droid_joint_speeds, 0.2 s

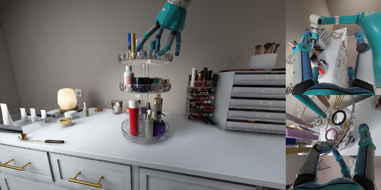R joints 97 32 -56 90 -109 80 46, 534 23 382, 55 35 -76, -64 -41 -65, 4, tips 0 -11 123, 80 0 120, 0 6 120, -79 0 120. L joints 20 64 46 143 -49 67 -61, 228 231 475, 32 -93 -18, -84 -37 41, 126, tips 0 73 123, 73 0 123, 0 -73 123, -73 0 123. Torso joints 605. Camera 168 16 295, 97 17 -19, 17 -98 0

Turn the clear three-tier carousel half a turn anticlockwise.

[-0.18, 0.22, 0.10, -0.17, 0.32, -0.26, -1.14, 1.00, 0.000, 0.000, 0.000, -0.013, 0.000, 0.006, 0.000, 0.000, 0.000, 0.010, 0.000, 0.007, 0.00, -0.01, 0.00, -0.01, 0.00, 0.01, -0.01, 0.00, 0.000, 0.000, 0.000, 0.000, 0.000, 0.000, 0.000, 0.000, 0.000, 0.000, 0.000, 0.000, 0.000]
